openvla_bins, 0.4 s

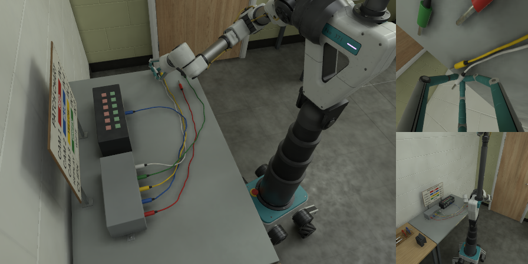R -207 -291 1388, -50 4 87, -74 50 -45, 8, tips 0 -15 199, 5 5 197, -6 5 197. Base. Camera 920, 4 -64 -77

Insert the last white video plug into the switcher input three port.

129 147 77 115 106 71 42 128 128 127 125 125 127 131 125 125 128 128 128
